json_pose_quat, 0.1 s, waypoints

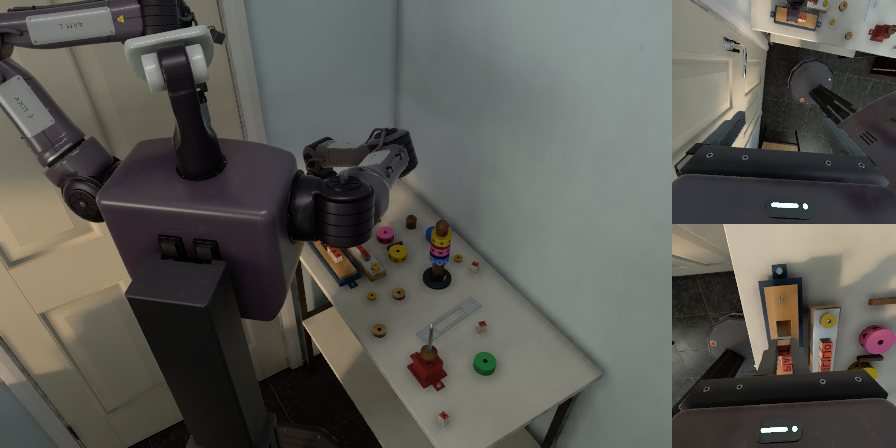R 511 -71 78, 0 0 -100, 65 -76 -1, 17. L 323 140 584, 0 0 -100, -70 -71 0, 110. Base. Camera -614 -384 1227, 70 18 -69, 20 -98 -5
{"right": {"position": [0.511, -0.071, 0.078], "rotation": [0.002, -0.937, -0.350, 0.001], "gripper": 0.017}, "left": {"position": [0.323, 0.140, 0.584], "rotation": [0.000, 0.925, -0.381, -0.002], "gripper": 0.110}, "base": [0.000, 0.000, 0.000]}

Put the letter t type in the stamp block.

{"right": {"position": [0.511, -0.071, 0.073], "rotation": [0.001, -0.938, -0.347, 0.001], "gripper": 0.000}, "base": [0.001, 0.000, 0.001]}
